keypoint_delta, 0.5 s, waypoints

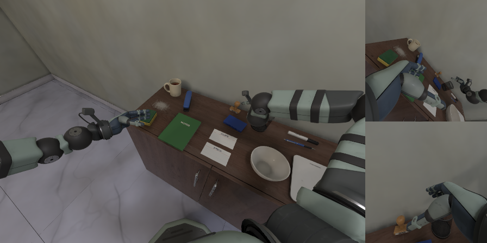R 333 435 512, -9 58 81, 94 -21 26, 81, tips 13 -10 103, 18 89 104, 3 90 105, -11 90 102. L -135 370 338, 100 -2 4, 3 -37 -93, 81, tips 13 10 103, 18 -89 104, 3 -89 105, -11 -90 102. Camera 1396, 0 76 65, 100 0 0

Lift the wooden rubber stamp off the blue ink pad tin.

R494563546501501500501501500 L500500500500500501500500501
